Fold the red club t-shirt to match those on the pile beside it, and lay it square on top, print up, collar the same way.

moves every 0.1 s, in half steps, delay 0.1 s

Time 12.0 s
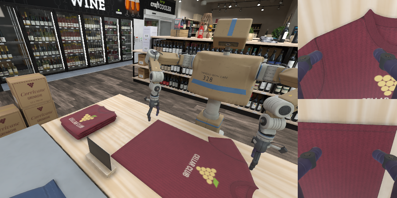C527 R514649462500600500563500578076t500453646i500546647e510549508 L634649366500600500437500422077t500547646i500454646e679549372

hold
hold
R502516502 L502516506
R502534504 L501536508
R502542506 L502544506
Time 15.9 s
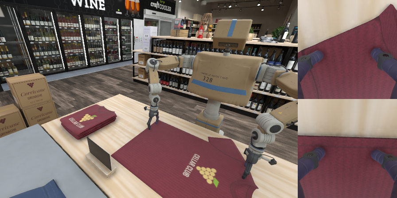C527 R514670464500600500562500578068t500459646i500544646e510565506 L634670368500600500437500422071t500543646i500456646e675565372

Rt500505500i500495500 Lt500495500
Rt500505500i500495500 L502502500i500505500
Rt500505500i500495501 Lt500495500i500505500
Rt500505500i500495501 Lt500495500i500505500
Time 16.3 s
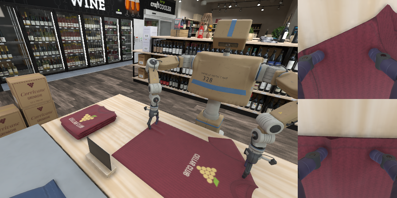C527 R514670464500600500562500578062t500462646i500541646e510565506 L634670368500600500437500422066t500540646i500458646e675565372

Rt500505500i500495501 Lt500495500i500500501
Rt500505500i500499500 Lt500495500
Rt500505500 Lt500495499i500499500
Rt500505500 L504502502t500495500
Rt500505500 Lt500495500
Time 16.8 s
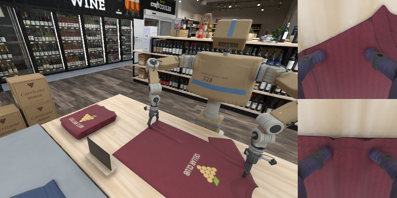C527 R514670464500600500563500578057t500467646i500541646e510565506 L634670368500600500437500422060t500534646i500458646e675565372

Rt500505500 Lt500495500
Rt500506500i500499500 Lt500495500
Lt500495500
Rt500506500 Lt500495500
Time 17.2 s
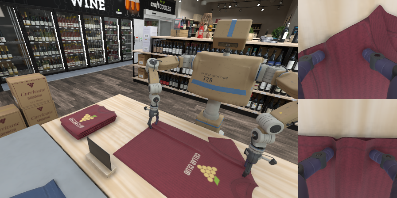C527 R514670464500600500562500578052t500472646i500541646e510565506 L634670368499600500437500422056t500530646i500458646e676565372

Rt500506500 Lt500495500
Rt500506500 Lt500494500
R502502504t500506500 L504504502t500494500
Rt500506500 Lt500494500
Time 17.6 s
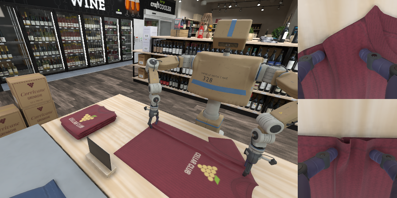C527 R514670464500600500562500578046t500479646i500541646e510565506 L634670368499600500437499422051t500525646i500457646e676565372

Rt500506500 L504502502t500494500
Rt500506500 Lt500494500
Rt500505500 Lt500494500
Rt500505500 Lt500494500
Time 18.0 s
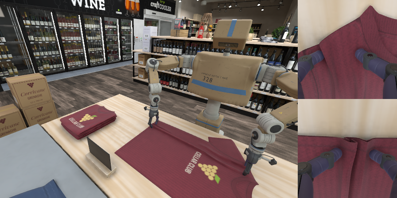C527 R514670464500600500563500578040t500484646i500541646e510565506 L633670368499600500437499422046t500519646i500457646e676565372

Rt500505500 Lt500494500
Rt500505500 Lt500494500
R502504504t500505500 Lt500494500
Rt500505500 Lt500494500
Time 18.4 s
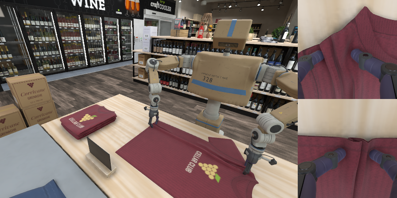C527 R514670464500600500563500578034t500491646i500541646e510565506 L633670368499600500437499422038t500512646i500457646e676565372

R502502506t500505500 Lt500494500
Rt500505500 Lt500494500
Rt500505500 Lt500495500
R502504504t500504498i500491500 Lt500495500
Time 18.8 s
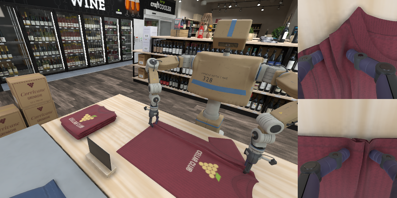C527 R514670464500600500563500578028t500496646i500541646e510565506 L633670368499600500437499422032t500505646i500457646e676565372

Rt500514492i500473495 Lt500495498i500510500
R502502504t500522485i500458487 Lt500485491i500528495
Rt500524484i500458483 Lt500476484i500544487
Ri500465485 Lt500476484i500542484
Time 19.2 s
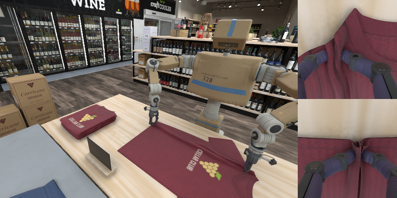C527 R514671464500600500563500578003t500505641i500525644e510565506 L634671368500600500437500422006t500494641i500472644e675565372

R502500502t500520487 L502500502i500535485
R502502502 Lt500481487
Rt500520486 L504502502
Ri500464484 Li500536485
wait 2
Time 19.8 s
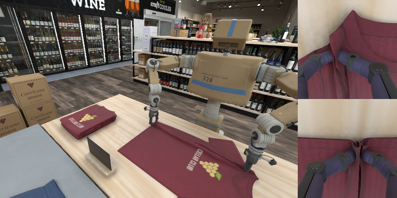C527 R514671464500600500563500578002t500506642i500525644e510565505 L634671368500600500437500422003t500493642i500474644e675565372

hold
R502504504 Li500536484
hold
R502502504 L502504502
hold
L504502502
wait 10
R502504502
hold
R502502504
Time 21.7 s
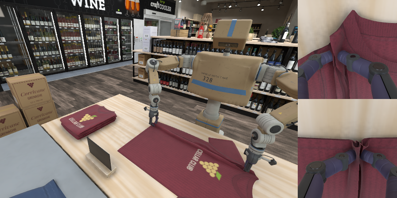C527 R514671464500600500563500578002t500506642i500525644e510565505 L634671368500600500437500422003t500493642i500474644e675565372

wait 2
Rt500514490i500468487 Lt500486490i500532487
Rt500489501i500488497 Lt500512501i500513497
Rt500463505i500512502 Lt500538505i500489502
Rt500452504i500523502 Lt500549504i500478502
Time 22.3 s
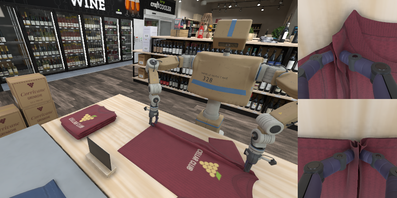C527 R514671464500600500563500578010t500495643i500522644e510565506 L634671368500600500437500422012t500506643i500478644e675565372

Rt500453502i500529503 Lt500546502i500472503
Rt500460498i500524501 Lt500538498i500476501
Rt500473496i500518500 Lt500525496i500481500
Rt500484497i500515500 Lt500514497i500484500
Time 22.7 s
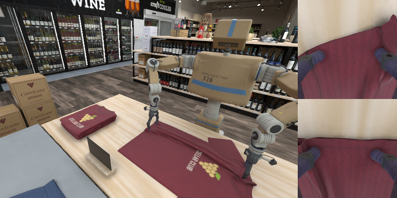C527 R514670464500600500563500578082t500446645i500545646e510565506 L634670368500600500437500422080t500553645i500456646e675565372

Rt500494499 Lt500507499i500486500
R504502504t500505502i500502501 L504502504t500500501
Rt500523503i500480500 L504500504t500485503i500510501
Rt500534500i500462495 Lt500471502i500532498
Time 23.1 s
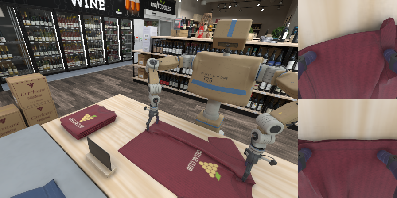C527 R514670464500600501563499578095t500441644i500553646e510565505 L634671368500600500437500422100t500561643i500444646e675565372

Rt500541495i500448487 L502502502t500463497i500548491
Rt500529495i500463489 Lt500466494i500548487
Rt500513497i500486496 Lt500479495i500527491
Rt500510500i500496503 L504498504t500484497i500514497
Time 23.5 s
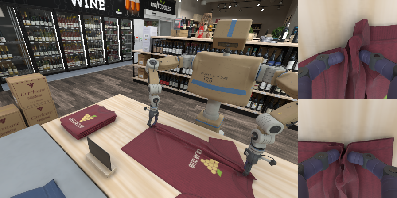C527 R514671464500600500563500578006t500482641i500505636e510566506 L634671368500600500437500422011t500520641i500492638e675565372

Rt500504502i500503506 L504498504t500494501i500499505
R502500504t500501502i500505505 L502500502t500497502i500496505
R502502504t500500502 Lt500499502i500496504
Ri500504503 L502502502i500496503
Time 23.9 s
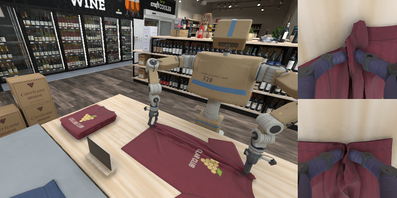C527 R514671464500600500563500578007t500485643i500509643e510565506 L634671368499600500437499422008t500516643i500491642e676565372

Rt500499502i500504502 Lt500500501i500496502
Rt500498502i500503502 Lt500501501i500497502
Ri500503502 Lt500502502i500497502
hold
L504502502i500497501
R502502504i500503501 Li500498501
hold
L504502502i500498501
R502502502
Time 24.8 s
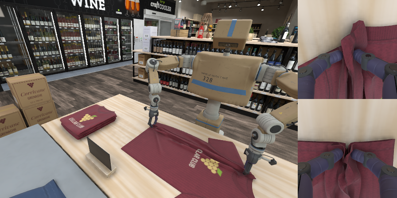C527 R514670464500600500563500578011t500485644i500513645e510565506 L634671368499600500437499422013t500516645i500486645e676565372

L502502502
Rt500498501
Ri500502501
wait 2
R502494504t500496501i500503501 L504492502t500503501i500497501
R502486504t500492502i500508502 L504484502t500507501i500493501
R502480502t500489501i500512501 L502480502t500510501i500489501
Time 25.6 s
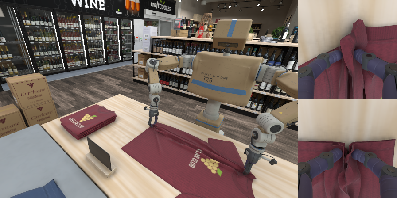C527 R514670464500600500563500578015t500483645i500515646e510565506 L634670368500600500437500422017t500518645i500484646e676565372

R502476500t500490501i500512501 L500478502t500509500i500489500
R502476502t500494500i500508500 L500476502t500506500
R502478502 L502476502500500498500i500496500
R502478500 L502478500
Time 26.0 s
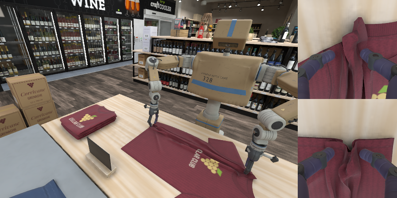C527 R514665464500600500563500578038t500472646i500527647e509562507 L634665368500600500437500422038t500528646i500473646e677562372

R502478502 L502478502
R507480509 L505480510
R513480513 L508480521
R517480517 L512480527
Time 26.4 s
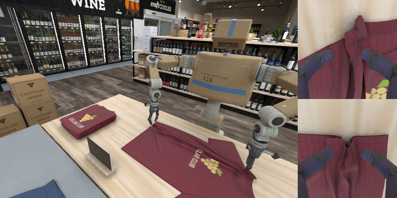C527 R515661465500600500563500578039t500472646i500528647e508559509 L635661370500600500437500422040t500528646i500472646e679559371

R518480522 L512480529
R518478520 L510480529
R516480519 L510480529
R511488513 L508486519
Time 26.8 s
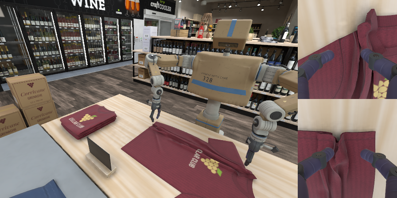C527 R518657469500600500563500578039t500472646i500528647e508558512 L636657375500600500437500422040t500528646i500472646e680557371

hold
L502498502502500500500
hold
hold
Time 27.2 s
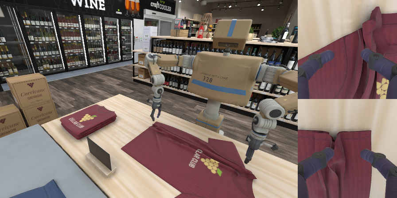C527 R519657470500600500563500578039t500472646i500528647e507557513 L637656377500600500437500422040t500528646i500472646e681556371

hold
R502496502
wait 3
R503504506502500498500t500512500i500488500 L500506504502500498500t500488500i500512500
R507512509506500497500 L499512508504500496500
R507514511506500495500t500512500i500488500 L499514510504500494500t500488500i500512500
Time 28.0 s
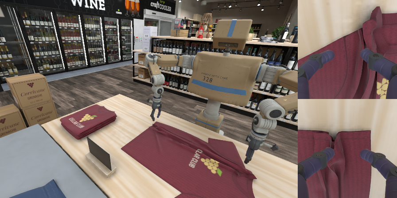C527 R519657471501600501563498578028t500478646i500523647e508558512 L637658377501600502438502422029t500522646i500477647e680558371

R507514511506500495500t500504499i500495499 L499514510506500495500t500497499i500504499
R507514511506500495500t500512495i500482493 L499514508506500497500t500488495i500517493
R509514509504500494500t500503499i500495498 L501514510504500496500t500497499i500505498e482504505
R509514509504500496500t500512495i500483492 L501516510504500496500t500489496i500517493
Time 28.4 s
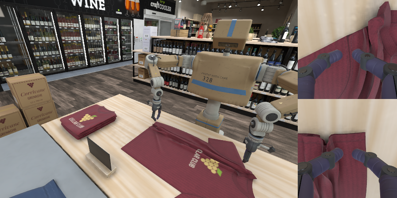C527 R521661472505600506562492578008t500487645i500512645e508559511 L636661379504600506438507422009t500513644i500487645e677559372

R509514509506500497500t500498503i500504504 L499514508504500496500t500502503i500497504
R509514509506500497500t500505498i500492497 L499514508506500495500t500496499i500506498
R507512509504500496500t500495502i500506503 L499514508t500503502i500495503
R503512506t500497501i500504502 L502512506502500498500
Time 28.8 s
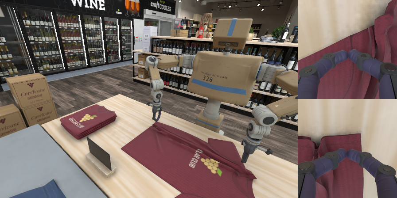C527 R522664474508599510562487577000t500491645i500506644e509561509 L636664381508599510438513423000t500509645i500494644e673561372

R504512504 L502510504
R504510504t500500501i500502501 L502510502t500501501
R502508502 L502510502i500499501
hold
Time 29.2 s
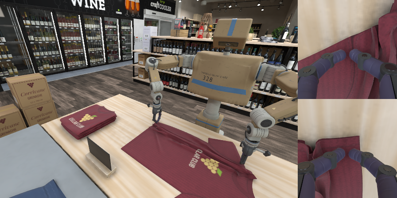C527 R523667475509599511562486577005t500489646i500510646e509564508 L636667381509599511438514423005t500511646i500490646e672563373

R502500500
hold
R502498502
hold
R502500502 L504500502
R502500502 L504502502
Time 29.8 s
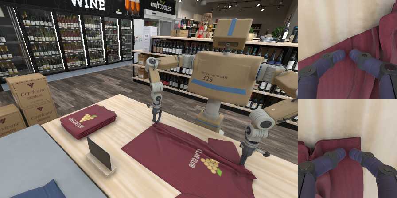C527 R523668475509599511562486577005t500489646i500510646e509564508 L636668381509599511438514423005t500511646i500489647e672564373

R502500502 L502502502
R502502502
R502502502 L502500502
R502500502 L502502502
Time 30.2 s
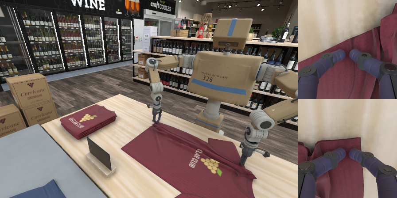C527 R523669475509599511562486577005t500489646i500510646e509565508 L636669381509599511438514423005t500511646i500489647e672565373

R502500502 L502502502
R502502502 L502502502
R502502502
hold
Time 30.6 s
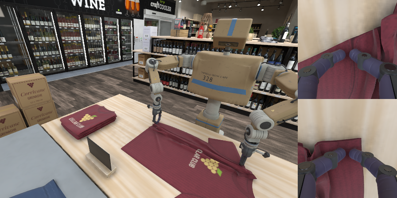C527 R523670475509599511562486577004t500489646i500510646e509565508 L636670381509599511438514423005t500511646i500489647e672565373

hold
Rt500498500
Rt500498501
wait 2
R505502506 L506502504
R509500513t500498501 L511500511
R513500517 L515500517
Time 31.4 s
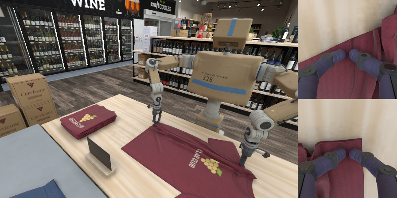C527 R523670475508599511562486577004t500490646i500510646e509565508 L637670382509599510438514423004t500510646i500489647e672565373

R514500519t500497501 L517500517
R514498521 L517498517t500502501
R514498519t500498501 L517498517
R514500519t500499501 L516498519
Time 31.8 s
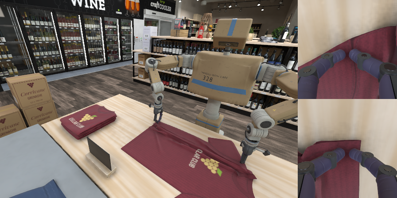C527 R526670479508599511562486577006t500488646i500510646e508565511 L640670385509599510438513423005t500511646i500489647e674565372

R514500519 L517500517t500501501
R514498519 L517500517
R516498521t500500501 L518498520
R514500519 L517498517
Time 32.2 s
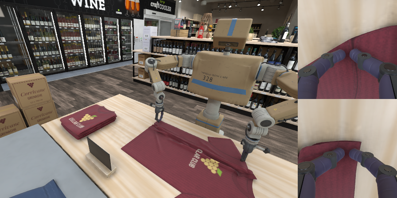C527 R529669483508599511562486577006t500488647i500510646e508565514 L643670389509599510438513423006t500512647i500489647e677565372

R514500519 L517500517
R514498519 L517498517
R514498519 L517498517
R514500519t500500499 L517500517t500499500
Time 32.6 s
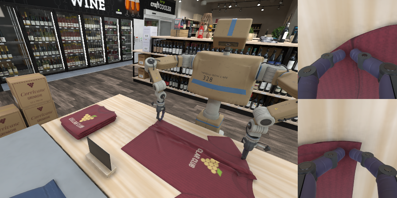C527 R532669486508599511562486577006t500488647i500510646e507566516 L646669392509599510438514423006t500512647i500489647e679566372

R514498519 L517498517
R514498519 L517498517t500499499
R514498519 L517498517
R515498517t500501500 L517498517
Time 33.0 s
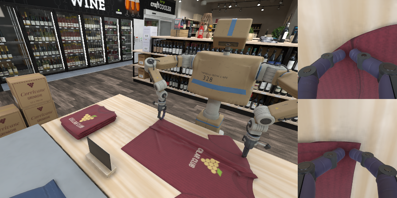C527 R534669489509599511562486577005t500488646i500510646e507566518 L649670395509599510438514423005t500511646i500489647e681566372

R515500517 L514500519
R513502517 L515500517
R512502519 L515500515
R512500519 L517500517
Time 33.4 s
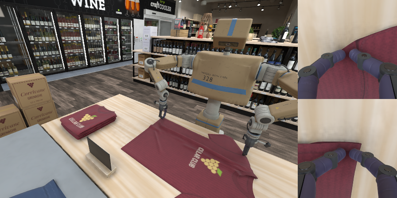C527 R537670493508599511562486577004t500490646i500510646e507567520 L652670399509599510438514423005t500511646i500489647e683567372

R514498519 L515500517
R514498519 L515498517
R514500519t500499500 L517498517t500501501
R515500517 L516498519
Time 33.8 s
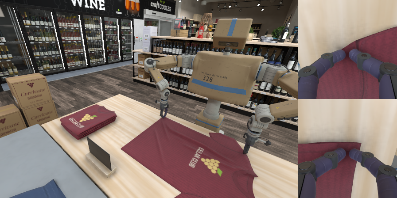C527 R540670497508599511562486577004t500489646i500510646e506568522 L655670403509599510438514423005t500511646i500489647e685568372

R515498517 L515498517
R511498515 L513500515
R507498509
hold
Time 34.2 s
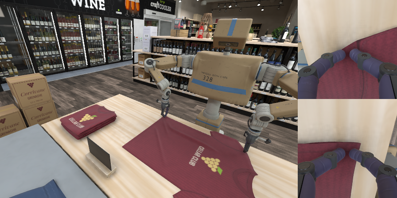C527 R542670500509599511562486577005t500489646i500510646e506568524 L658670406509599510438514423005t500512646i500489647e686569372

hold
Rt500500501
hold
R502496502t500492500i500508500 L502498500t500507500i500493500
R500488500t500480500i500517500 L500488498t500519499i500483500
R496478496t500478499 L498478494t500521499
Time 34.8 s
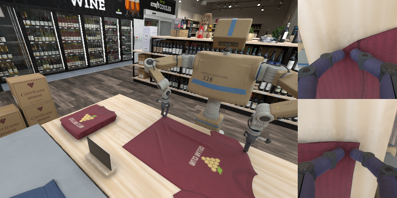C527 R541669500509599511562486577020t500480646i500517646e506568524 L658669405509599510438514423019t500519646i500483647e686568372

R497474494t500488499 L497474492t500513499
R495476494t500499500 L497476492t500501500
R489482485498500502500t500504500 L493482485498500502500
R486488479 L490488477496500504500t500497501
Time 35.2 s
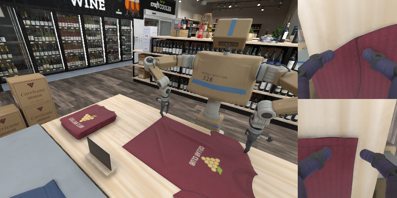C527 R540665498509599511562486577041t500469646i500527646e506565524 L657665403509599510438513423041t500530646i500473647e687565371

R482494474496500504500t500502500 L486494471496500504500
R478496472494500505500 L487498469494500503500t500499500
R478498470494500505500 L485498469494500505500
R478498470494500505500 L485496469494500505500
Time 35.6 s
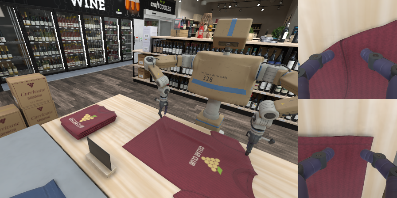C527 R535664491505600507562492578038t500472646i500527646e506564522 L653664396505600506438508422039t500528646i500473647e688563371

R478498470493500507500 L485498469494500505500
R478498470491500507500 L485498469494500505500
R480500472494500505500 L486500471494500505500
R484502479496500504500 L490502477494500505500
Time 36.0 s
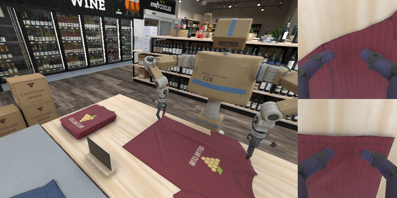C527 R530664484501600502563498578038t500472646i500527646e506564521 L649664389502600502437502422038t500528646i500473647e689563371

R489510485 L493510485
R495516494498500502500 L497516492
R496518496 L497518494
R496516496 L498516496
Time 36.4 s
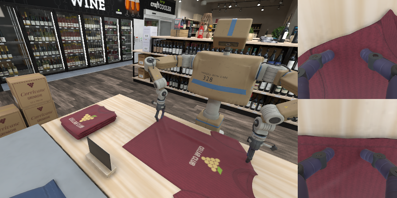C527 R528667482500600501562499578038t500472646i500527646e506565520 L648667386500600500437501422038t500528646i500473647e689564371

hold
L500500500
hold
hold
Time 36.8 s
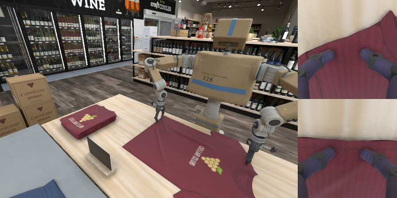C527 R528669481500600501562500578038t500472646i500527646e507566519 L648669385500600500437500422038t500528646i500473647e688566371

L502498502
R500500500 L502500502
R502502500 L502502502
R502504502 L502502502
L502502502
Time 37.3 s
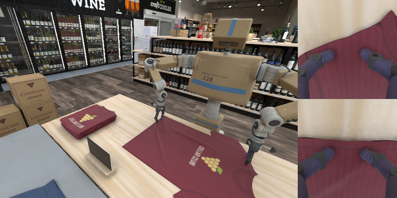C527 R528670481500600501562500578038t500472646i500527646e507567519 L648670386500600500437500422038t500528646i500473647e688566371

R502502502 L500502502
R502504502 L500502500
R502504502 L502502500
R502504502 L502502502
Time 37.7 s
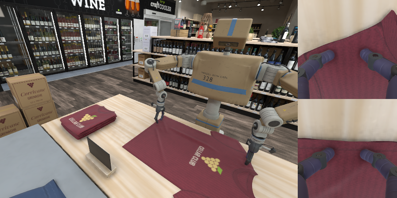C527 R528670481500600500562500578038t500472646i500527646e507567519 L648670386500600500437500422038t500527646i500473647e688567371

Ri500500501
R500502502
hold
Rt500500501 L502502500
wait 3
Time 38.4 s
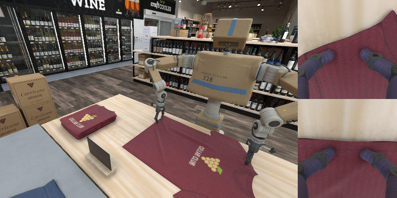C527 R527670481500600500562500578038t500473646i500527647e507567519 L648670386500600500437500422038t500527646i500473646e688567371

Rt500505500i500495500 Lt500496500i500505500
R502502502
Rt500506500i500495500 Lt500496500
Rt500506500i500495500 L502502502t500496500i500504500
Rt500506500i500495500 Lt500496500i500504500
